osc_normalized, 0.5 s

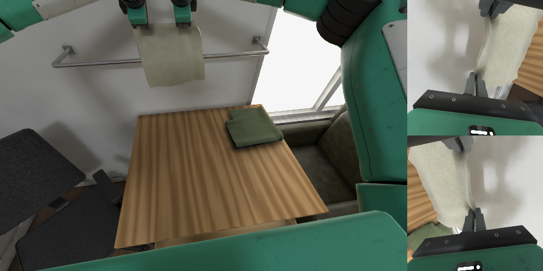R 812 -36 1313, 72 -1 -69, 69 1 72, 5. L 815 92 1313, 72 -1 -69, -69 1 -72, 5. Base. Head -9 49. Camera 135 -11 1475, 65 -10 -75, -15 -99 0

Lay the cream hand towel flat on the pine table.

[-0.025, -0.004, -0.342, 0.000, 0.000, 0.000, 1.00, -0.032, 0.002, -0.343, 0.000, 0.000, 0.000, 1.00, 0.000, 0.000, 0.000, 0.000, 0.000]
